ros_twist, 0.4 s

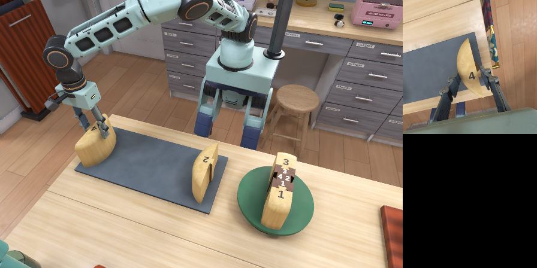R 540 -321 112, 0 0 -100, 6 -100 0, 55. Base. Camera 933 223 715, -62 -26 -74, -38 92 0

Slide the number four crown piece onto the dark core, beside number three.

twist: {linear: {x: -0.001, y: 0.039, z: 0.055}, angular: {x: 0.00, y: -0.02, z: 0.21}}
gripper: {position: 0.046}
cmd_vel: {linear: {x: 0.000, y: 0.000}, angular: {z: 0.000}}
